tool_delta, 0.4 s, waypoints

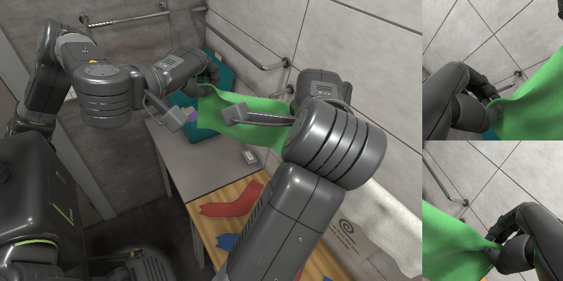R 162 283 343, 18 85 50, 27 -53 80, 2, tips 14 42 122, 21 59 125, 4 58 125, -12 51 121, -28 55 109. L -5 285 418, 39 78 48, -49 62 -61, 1, tips 18 -42 123, 21 -59 125, 4 -56 124, -13 -53 122, -28 -55 109. Base. Camera 1755, 0 73 69, 100 0 0

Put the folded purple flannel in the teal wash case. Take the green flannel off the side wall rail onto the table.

R491505511501501500498t503514495i499490496m500494498r500501500l500500500 L505493512499500500499t500486495i499511496m500503499r500500500l500500500 B501500501
